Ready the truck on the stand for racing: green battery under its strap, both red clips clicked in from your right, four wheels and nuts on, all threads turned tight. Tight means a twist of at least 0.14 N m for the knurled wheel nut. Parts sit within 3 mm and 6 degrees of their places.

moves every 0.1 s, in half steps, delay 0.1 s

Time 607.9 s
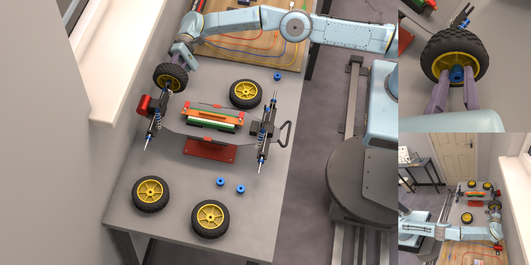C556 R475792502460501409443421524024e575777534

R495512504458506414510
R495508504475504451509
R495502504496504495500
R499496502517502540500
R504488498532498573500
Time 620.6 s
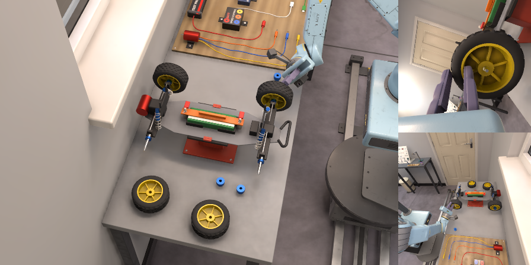C556 R558786478443481420452587513021e602723552

R496500491
R498500489
R500500500500500500500
hold
hold
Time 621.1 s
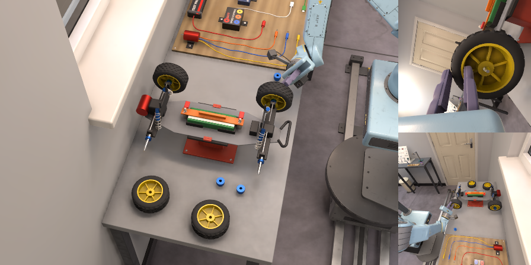C556 R558786478443481421452587513021e602723552

hold
hold
R498500499500500500510
R498500499500500500507
R500500500
hold
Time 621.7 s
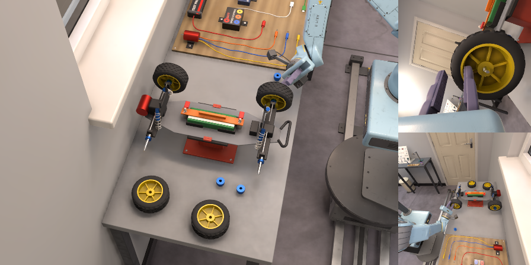C556 R557786477443481420453587513028e602723551

hold
R499504502
R498506503
R502504515
R508502529
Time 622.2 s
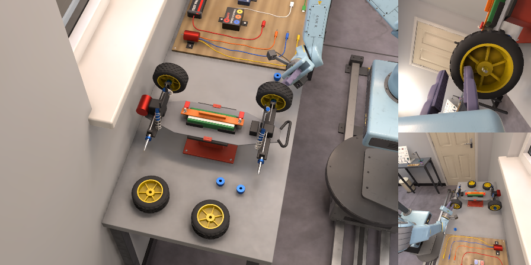C556 R557787478443481420452587513028e601724552

R511500538
R510500537
R507500523
R502500508
hold
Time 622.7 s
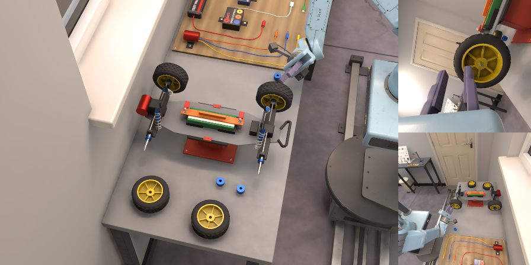C556 R560787486443481421452587513028e606723557

hold
R488510519521502501506
R480522539543502504500
R480526546557500503500
R483528546566498504500
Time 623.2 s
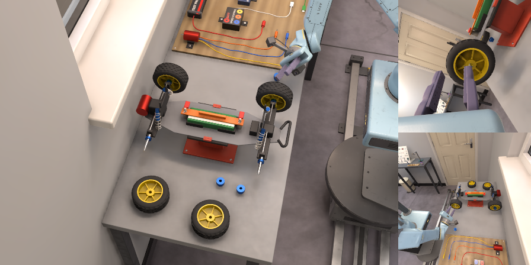C556 R556791493442501418451580536034e610714551

R491528540572496506500
R496526536573490504500
R498524532571486500500
R501524532569482499500
R505524529569476499500
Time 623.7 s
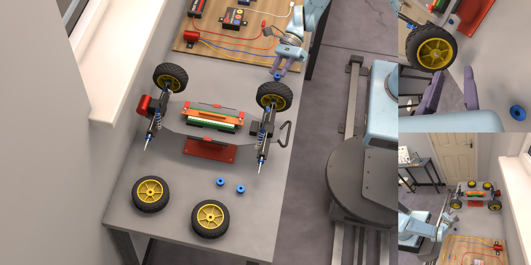C556 R555797502449546428444545569034e616701537

R505524529568472498500
R507524530565468494500
R508524531563466490500
R508524529561462487500
R509524530560460484500
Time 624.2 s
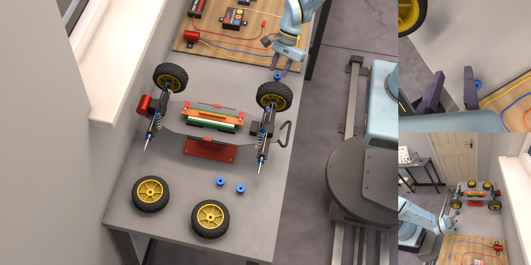C556 R557804510469585457424506565034e619694522

R508526531555458481500
R510526533550458477500
R510526533544462476500
R509524530537468479500
R507518519521482485500
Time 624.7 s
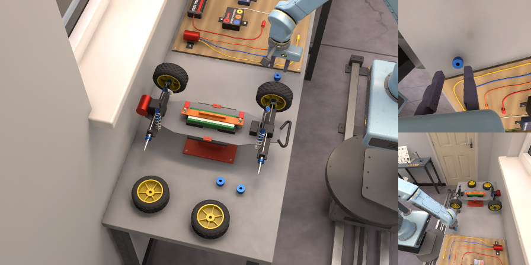C556 R559810519496600494405498531034e612696505

hold
hold
hold
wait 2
R503500499
hold
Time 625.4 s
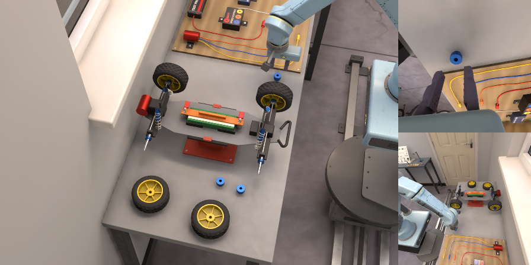C556 R560812520500600500404500527034e609698500

hold
hold
R500526500
R501548503
R501546503
R500530500502500501500
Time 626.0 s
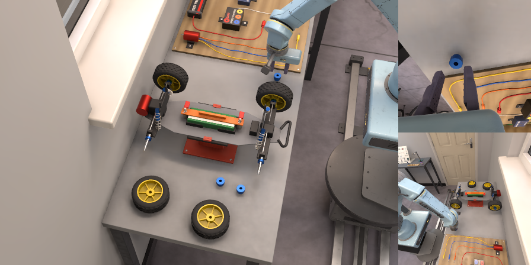C556 R560817521501600500404501527034e606701501

R500524500
R501522498500500500484
R506514499
R508504498
hold
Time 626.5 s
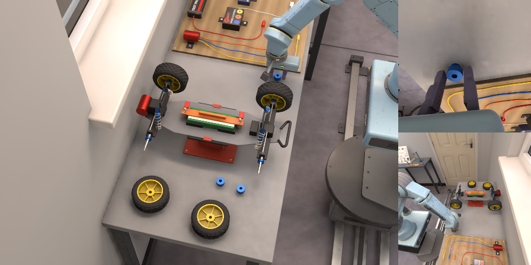C556 R561823520500600500404500527026e602704502

hold
hold
R500500500500500500492
hold
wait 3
R498498499
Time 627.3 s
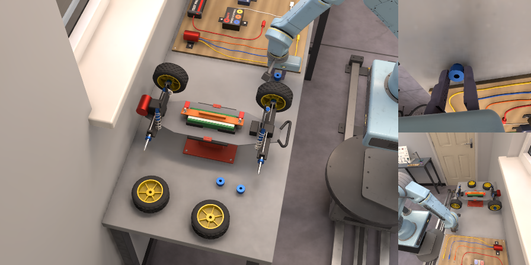C556 R561823520500600500404500527024e603704502

hold
hold
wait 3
R500488500
R500472500
R500446496494496501500
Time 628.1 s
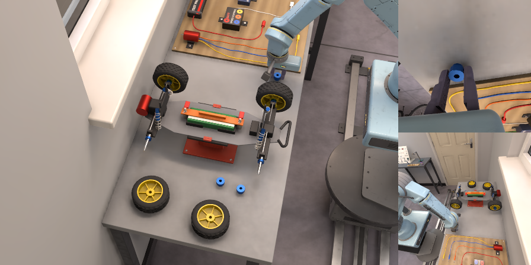C556 R561822520500600500404500527024e603703501

R501424491485488505500
R502404478469478511500
R504396464454468516500
R503404459444462524500
R502424456443462530500
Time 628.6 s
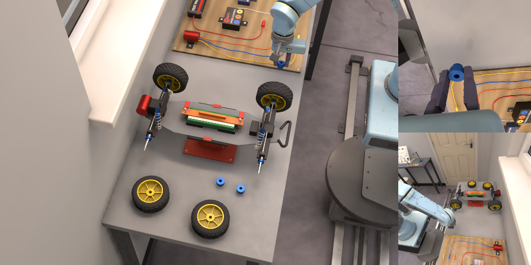C556 R562801515495598479401497512024e619692510

R497446456445464534500
R496462455447466538500
R494476458447468542500
R494486461448470545500
R491498461447474549500
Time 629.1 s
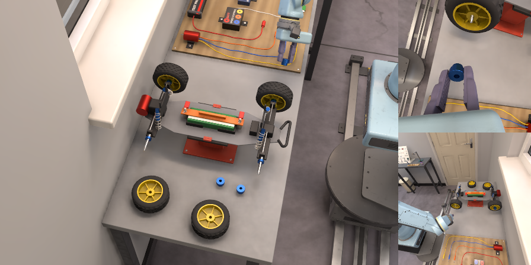C556 R561787504481571432407465489024e626691528

R490508460446478551500
R484516461449484550500
R483522460452490553500
R484522459458494547500
R486518463465496537500
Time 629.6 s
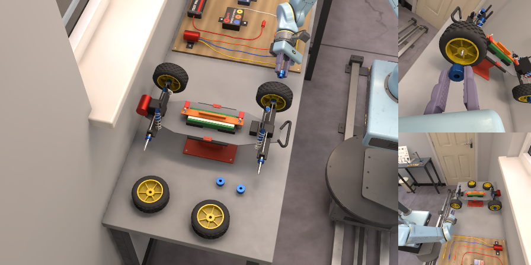C556 R558789493474521406437423500024e615710553

R491510477480500520500
hold
R501500498
hold
hold
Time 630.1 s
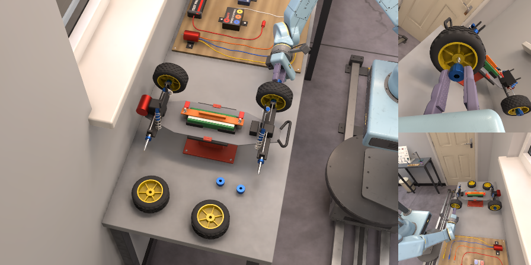C556 R556791488473500404451414514024e609724562

hold
R498500499500498500500
R498500496
R498502492
R498502492499500502500
R498500492
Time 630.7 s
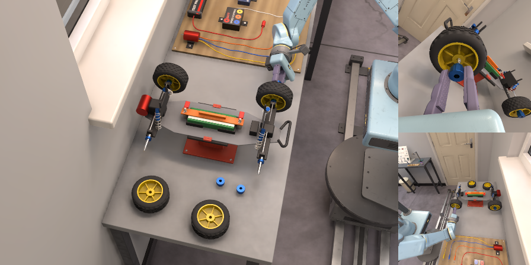C556 R555791487474500403451414513024e608724561

R497500493
R498500492
R498500492
R496500491
R496500491
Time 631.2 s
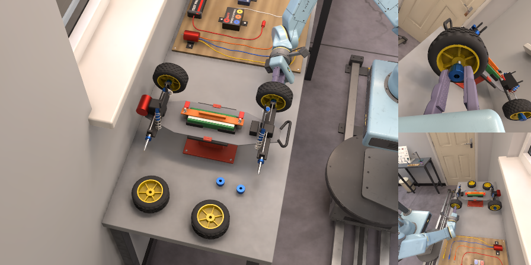C556 R555791485474499403451414514024e607725560

R498500492
R498500492
R498500492
R498500489
R498500492
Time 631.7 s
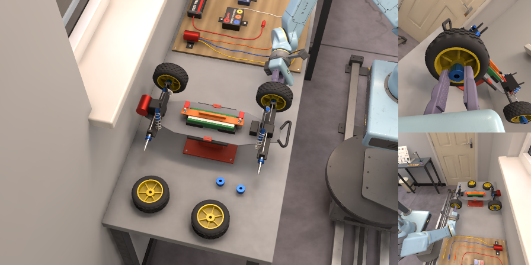C556 R554791482474499403451414514024e606725559

R500500500
hold
hold
hold
hold
R497504501489500457490
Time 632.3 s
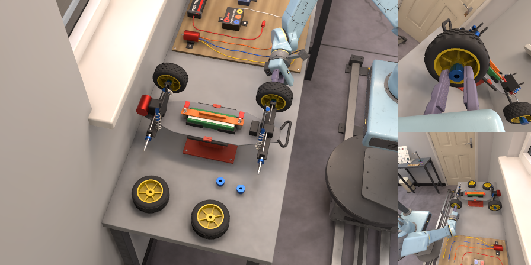C556 R554791482474499403452414514024e606725559

R494506501477500417500
R493510500474500400500
R496510500474500400500
R497512501474500400500
R498512499474500400500
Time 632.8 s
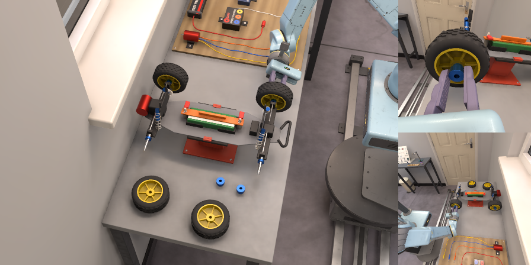C556 R552793482473499404407476526023e602723552

R501512498475498398500
R501512498475498398500
R504510498474500400500
R507510497472500399500
R507508497474500400500
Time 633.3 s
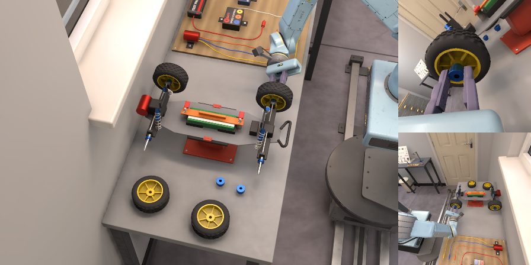C556 R553796482474500403427566520023e598721544

R509506496473500397500
R509506496474500400500
R509504496474500400500
R509502496475500398500
R509500496475500398500e497490472
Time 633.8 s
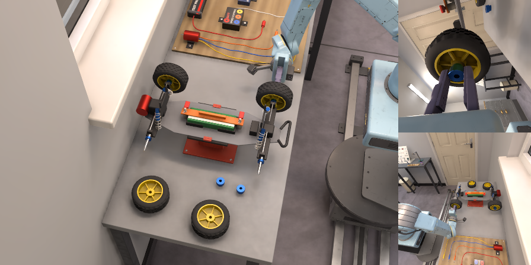C556 R556797481474500403511599497023e595720535

R509498496475500398500
R509496496475500406510
R507502497487500446500
R506508499501500498500
R499508502515500550500
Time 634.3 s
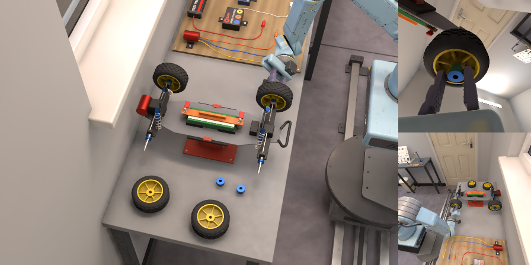C556 R558796481474500404571567480034e594718529

R492508502525500587500
R486506503529500604500
R485504505529500607500
R485500505528500608500
R485498505528498608500
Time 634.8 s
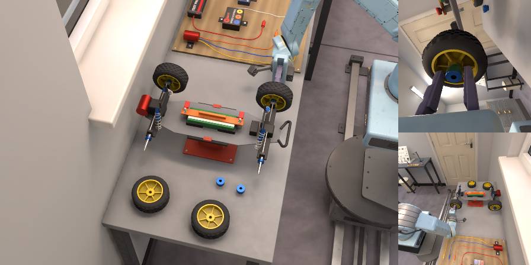C556 R555798481473500404496600502034e595720535

R488494504528500608500
R488490504528500605500
R491488504529500607500
R492488502529500604500e517504537
R496486502528500605500
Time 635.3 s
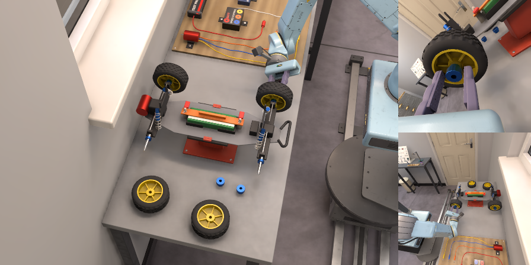C556 R552796482474500404415547523034e598722544

R499486502528500608500
R503486499529500607500
R503486499529500604500
R506486499529500604500
R508488498529500604500
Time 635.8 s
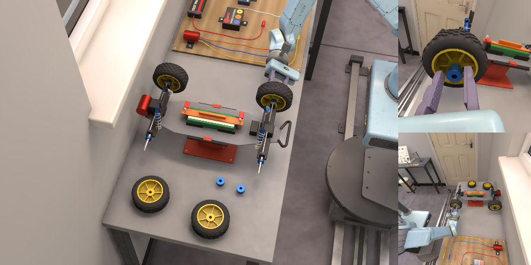C556 R552792482473500404418447523034e603723553

R511490498526500600500
R514494497528500601500
R514496497528500601500
R514498497529500604500
R514502497528500601500
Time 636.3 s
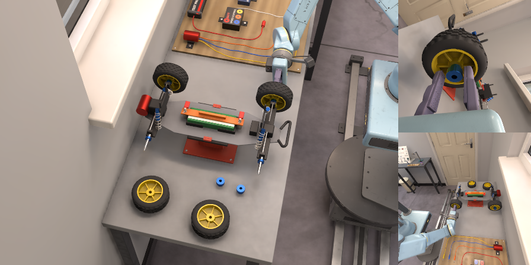C556 R555790481474500404497400501034e608726562

R514504497528500601483
R509506496520500579500e513536539
R503508499511500545500
R500504500506500520500
hold
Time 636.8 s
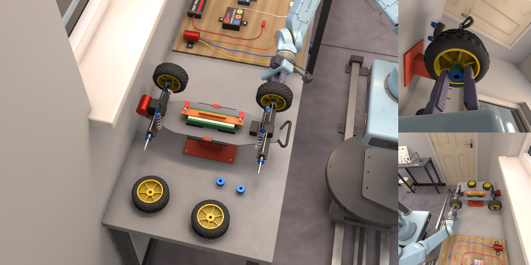C556 R557791481473500404561422484024e611734572

R500500500
hold
R500500500500500500490
R497500501491500473500
R493498503480500430500
R489498502474500403500
R489500502472500395500
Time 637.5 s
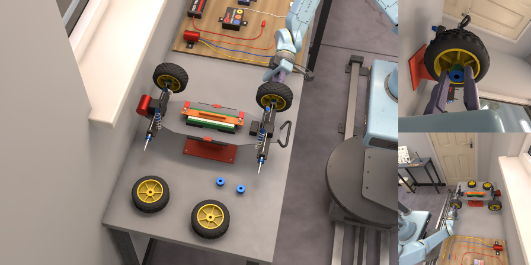C556 R557791481473499404541410489024e610732569

R489502502472500395500
R489504502472498395500
R489506502471498393500
R490508501472500395500
R492510502472500395500
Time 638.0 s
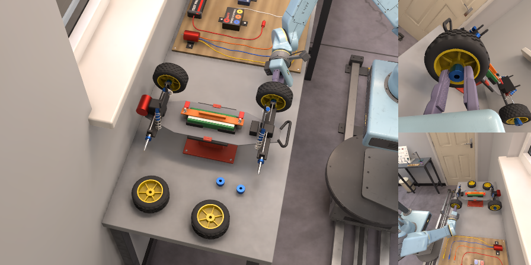C556 R554791482474499403448416515024e605724558

R494512501472500395500
R496514500473500393500
R498514499472500395500
R500514500472500392500
R503514499472500395500
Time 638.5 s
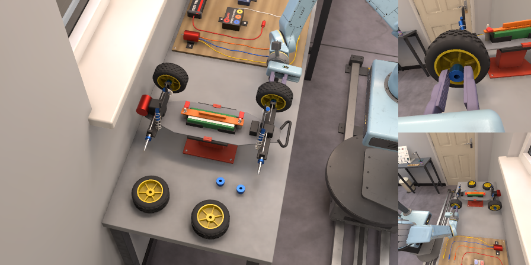C556 R552794482473499404404502527024e601722549

R506512499472500395500
R507512497472498395500
R509510496472498395500
R511508498472500395500
R512506496472500395500
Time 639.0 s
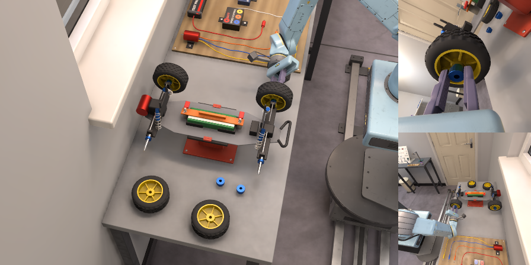C556 R554796482474500404451586513024e597720540

R512502496472500392500
R512500496473500393500
R512498496472500395500e497492472
R511496498471500393500
R509498496480498421510
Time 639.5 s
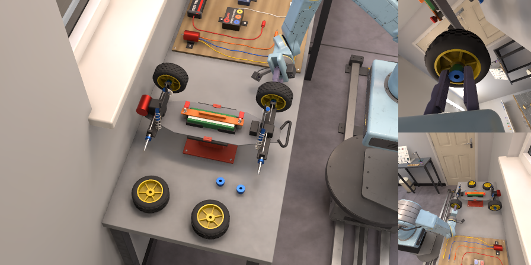C556 R556797481473500404545588487024e595718531

R508502498492500471509
R503508499505500525500
R494510501520500570500
R489508502527500595500
R488504504528500605500
